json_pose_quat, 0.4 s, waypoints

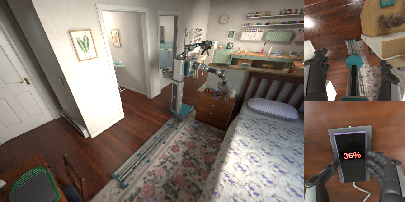R 406 -507 30, -1 2 -100, -26 97 2, 70, tips 0 -48 144, 23 40 147, 0 40 147, -23 40 147. L 679 48 631, 0 0 -100, 0 -100 0, 126, tips 0 76 145, 23 -74 147, 0 -74 147, -23 -74 147. Base. Camera -1693 -1475 1195, 47 71 -52, 81 -58 -5
{"right": {"position": [0.406, -0.507, 0.030], "rotation": [0.003, 0.131, -0.991, -0.010], "gripper": 0.070, "thumb": [0.000, -0.048, 0.144], "index": [0.023, 0.040, 0.147], "middle": [0.000, 0.040, 0.147], "ring": [-0.023, 0.040, 0.147]}, "left": {"position": [0.679, 0.048, 0.631], "rotation": [0.000, -1.000, 0.000, 0.000], "gripper": 0.126, "thumb": [0.000, 0.076, 0.145], "index": [0.023, -0.074, 0.147], "middle": [0.000, -0.074, 0.147], "ring": [-0.023, -0.074, 0.147]}, "base": [0.000, 0.000, 0.000]}

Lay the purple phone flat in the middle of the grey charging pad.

{"right": {"position": [0.400, -0.509, 0.094], "rotation": [0.004, 0.131, -0.991, -0.014], "gripper": 0.096, "thumb": [0.000, -0.061, 0.145], "index": [0.023, 0.057, 0.147], "middle": [0.000, 0.057, 0.147], "ring": [-0.023, 0.057, 0.147]}}
